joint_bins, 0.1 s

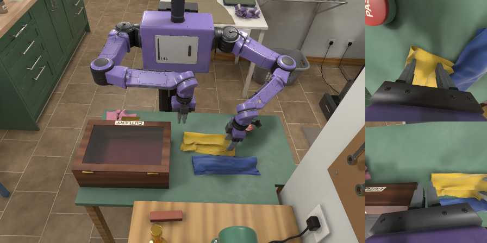R joints 89 14 92 98 -52 -116 115, 426 31 105, 1 -5 -100, -13 99 -5, 12. L joints 67 64 104 107 -66 -95 -19, 479 252 17, 0 -18 -98, 100 1 0, 51. Torso joints 747. Base. Camera 1200 9 931, -68 2 -73, -1 100 4

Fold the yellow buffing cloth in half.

127 133 131 134 129 128 127 40 128 128 128 128 128 128 128 129 128 128 128 128
